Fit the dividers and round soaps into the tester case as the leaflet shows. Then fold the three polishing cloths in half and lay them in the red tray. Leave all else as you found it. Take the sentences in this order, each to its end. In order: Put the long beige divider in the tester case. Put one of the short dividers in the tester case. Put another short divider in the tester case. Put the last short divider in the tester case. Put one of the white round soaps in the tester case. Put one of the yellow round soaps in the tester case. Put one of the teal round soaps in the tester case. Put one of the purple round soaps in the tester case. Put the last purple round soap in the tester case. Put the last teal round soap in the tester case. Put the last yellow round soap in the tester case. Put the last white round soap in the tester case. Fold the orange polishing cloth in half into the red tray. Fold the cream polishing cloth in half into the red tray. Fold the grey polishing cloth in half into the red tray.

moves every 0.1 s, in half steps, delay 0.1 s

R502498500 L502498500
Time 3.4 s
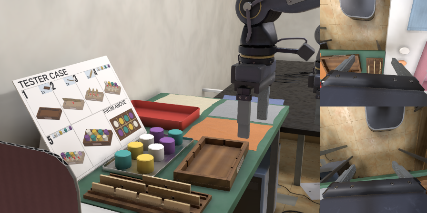C516 R615589514500600500450500413110e677483512 L546566432500600500450500413110e604483385

B503499500
B510495500
R500500500 L500500500 B521490500
B531486500
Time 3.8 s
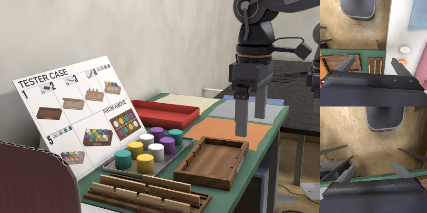C516 R613589516500600500450500413110e676483513 L545566434500600500450500413110e603484387

B540482500
B548478500
B552476500
B557474500
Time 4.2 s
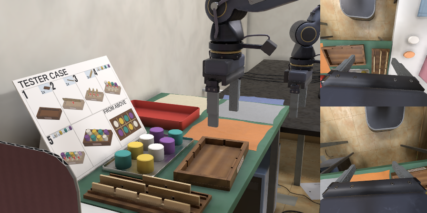C516 R601589533500600500450500413110e665483528 L533566451500600500450500413110e592484401

B559473500
B559473500
B556474500
B552476500
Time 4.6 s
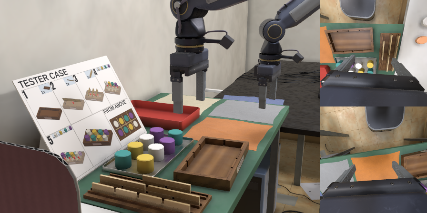C516 R584590556500600500450500413110e648483551 L516567475500600500450500413110e576484425

B548478500
B540482500
B533485500
B522490500
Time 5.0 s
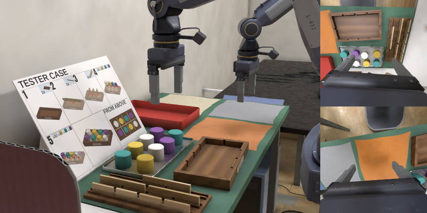C516 R572590574500600500450500413110e635482570 L503566492500600500450500413110e563483443

B511494500
hold
hold
hold
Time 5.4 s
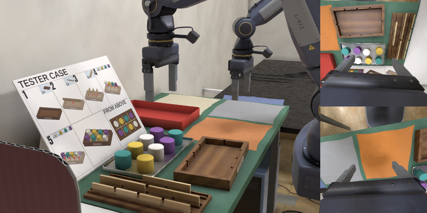C516 R570589577500600500450500413110e632482575 L501566496500600500450500413110e559483449

hold
hold
hold
hold
L499504490500500500496
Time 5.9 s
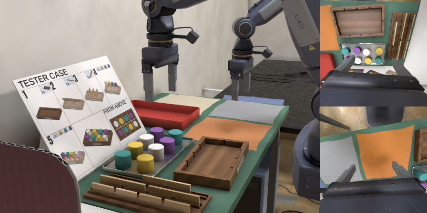C516 R570589578500600500450500413110e631483576 L501566496500600500450500413110e559483449

L497510477500500500486
L492518463500498500500
L490524450500496500472
L487530438
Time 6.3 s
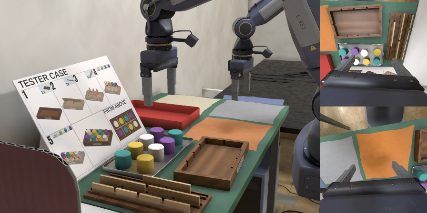C516 R570589577500600500450500413110e631483575 L500569492500600500451500413110e559484447

L484534430500498500460
L482534427500496500460
L484534428500496502460
L484536428500496502470
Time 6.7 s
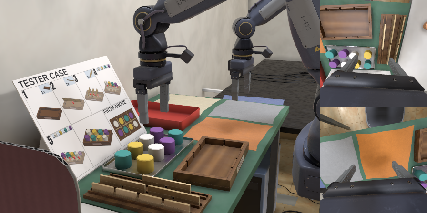C516 R570589577500600500450500413110e631483575 L496576477501600500453500412085e558484443

L484536428500496500470
L484536428
L482536427500498500487
L484538432500496502500
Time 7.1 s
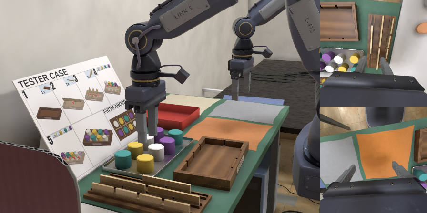C516 R570589577500600500450500413110e631483575 L492585461501600500455500411040e556486440

L487542440
L491546457
L493548475
L495540487
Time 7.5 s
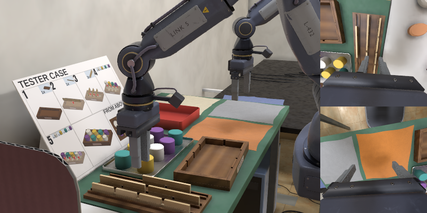C516 R570589577500600500450500413110e631483575 L489594448500600500457500410028e551490437

L497528492
L500512496
hold
hold
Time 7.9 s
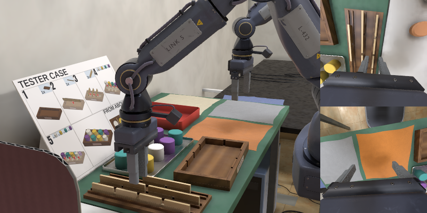C516 R569589577500600500450500413110e631483575 L487601446500600500457500410028e548493437

hold
hold
hold
L504496500
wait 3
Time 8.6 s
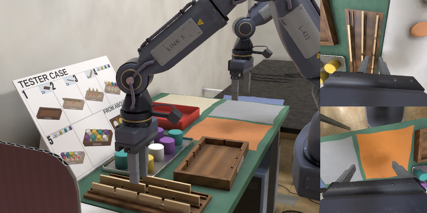C516 R570589577500600500450500413110e631483575 L488601446500600500457500410028e548492437

L502506502
L500516502500500500496
L500526500
L500532500500500500494
L502536500
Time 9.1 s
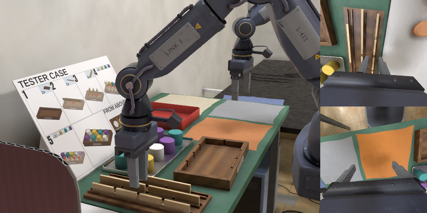C516 R569589577500600500450500413110e631483575 L487604447500600500457500410028e546494437

L500534500
L500526500
L500518500
L502508500
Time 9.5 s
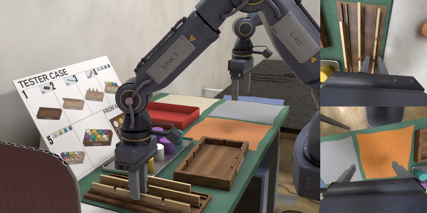C516 R569589577500600500450500413110e631483575 L487612447500600500456500410022e542498438

hold
hold
L502498500500500500477
hold
hold
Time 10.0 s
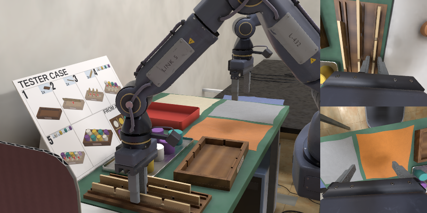C516 R570589577500600500450500413110e631483575 L487613447501600500456500410022e541498438

hold
hold
hold
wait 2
L502488500
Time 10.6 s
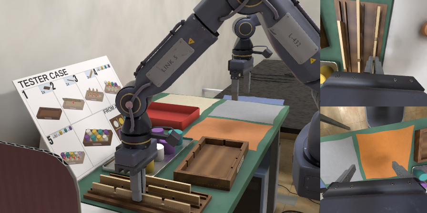C516 R570589577500600500450500413110e631483575 L487613447501600500456500410005e541498438

L502476500
L502460500
L502448502
L505440507500502500500
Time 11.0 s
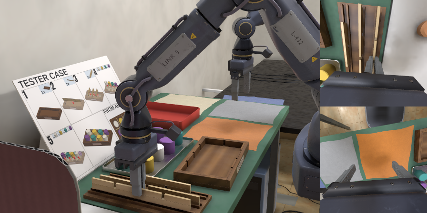C516 R569589577500600500450500413110e631483575 L487609446500600500457500410005e544496438

L513442512500506500500
L525462523500518500500
L536482536500530500500
L541492543500536500500
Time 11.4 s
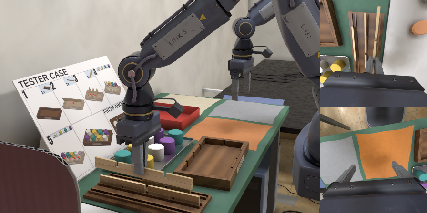C516 R570589577500600500450500413110e631483575 L490598449500600500450500413005e551490437

L543496547500538500500
L543498545500536500500
L543498545500536500500
L545498546500536498500
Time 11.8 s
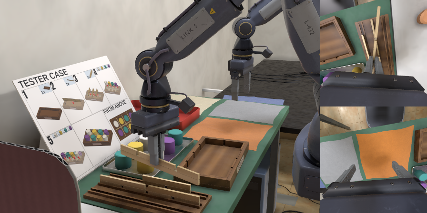C516 R570589577500600500450500413110e631483575 L499597459500600500429500430005e555487438

L545498548500536500500
L543498545502534500500
L543498545502536500500
L543498545500536500500
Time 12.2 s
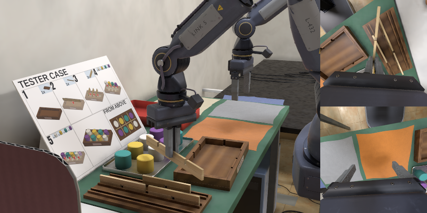C516 R570589577500600500450500413110e631483575 L508597469500600500412500452005e558485439

L543498545500536500500
L543498545500536500500
L545498546500536500500
L545498546500536498500
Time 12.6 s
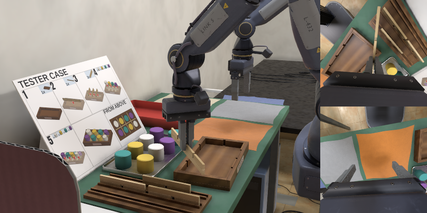C516 R570589577500600500450500413110e631483575 L517597479500600500402500478005e559484441

L543498547500536498500
L543500545500536500500
L543500545502536500500
L541498543502534500500
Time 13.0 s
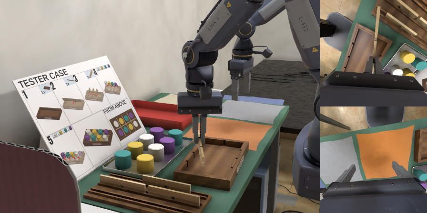C516 R570589577500600500450500413110e631483575 L526597490500600500400500506005e559484443

L538498539500530500500
L532502532500528500500
L527506527500526500500
L520516518500514500500
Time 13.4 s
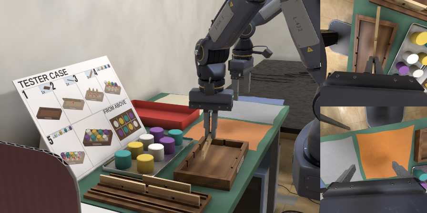C516 R570589577500600500450500413110e631483575 L534597498500600500404500530005e558484447

L513528512502506500500
L505532505
L502532500
L500524498500500500500
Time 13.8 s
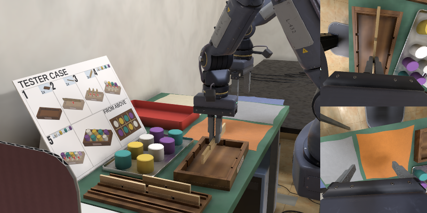C516 R570589578500600500450500413110e631483575 L537602501500600500407500536005e555486451

L500516498
L502508498
hold
hold
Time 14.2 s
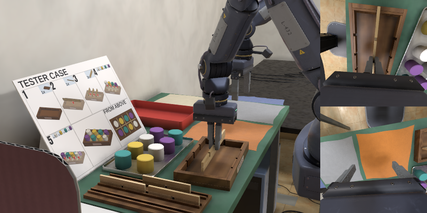C516 R570589577500600500450500413110e631483575 L537607501501600500407500536005e552487453

hold
L500502498
L500504498
L500504496498500502500
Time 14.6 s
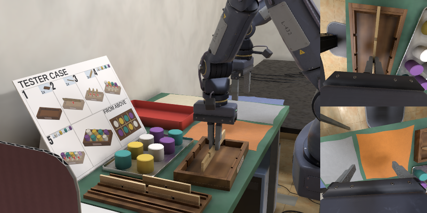C516 R570589577500600500450500413110e631483575 L537607501500600500407500536005e552487453

L500504496
L502502498
L502500498500502500500
hold
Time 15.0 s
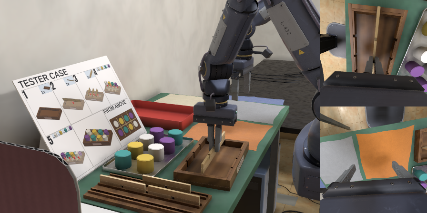C516 R570589577500600500450500413110e631483575 L537608501500600499407500537005e552488454

hold
L502498500
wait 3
L502500500502498500500
hold
L502502498500500500500
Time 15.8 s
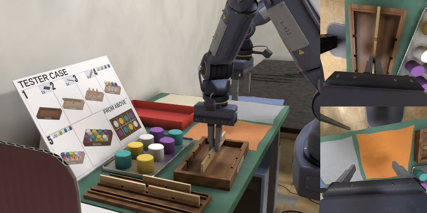C516 R570589577500600500450500413110e631483575 L537608501500600500407500537005e552488454

hold
L500502500
L500502500
L502504498
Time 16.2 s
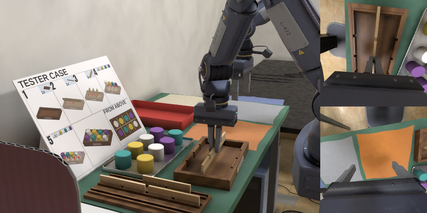C516 R570589577500600500450500413110e631483575 L537608501500600500407500537005e551488455

L502504498
hold
L502500500
hold
